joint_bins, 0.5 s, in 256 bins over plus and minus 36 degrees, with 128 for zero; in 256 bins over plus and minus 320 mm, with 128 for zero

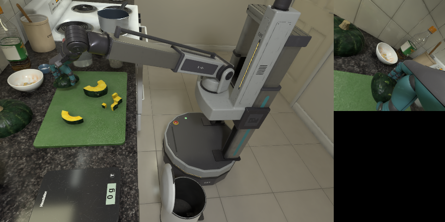R joints -24 111 308 -32 -90 48, 817 246 987, -3 -6 -100, 85 -52 1, 66, tips 16 7 122, 21 86 123, 4 89 123, -13 84 120, -28 83 106. Torso joints 406. Camera 534 975 1503, -16 -71 -69, -99 12 10

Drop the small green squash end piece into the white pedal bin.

128 132 130 128 125 126 140 128 128 128 128 128 128 128 128 128 128 128 128 128 128 128 128
